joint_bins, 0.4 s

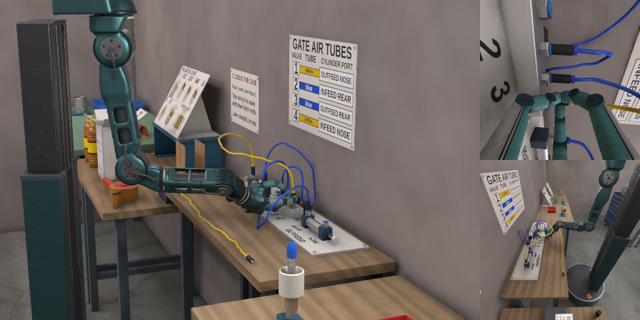R joints 0 0 87 42 -53 -21, 578 105 69, 94 33 -8, 22 -43 87, 4, tips 0 -5 148, 6 3 148, -17 10 152. Torso joints 752. Base. Camera 398 -2044 697, 1 97 -23, 100 -1 -1

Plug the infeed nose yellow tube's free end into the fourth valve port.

128 128 123 130 131 125 37 128 114 137 140 136 140 117 135 141 128 128 128 128
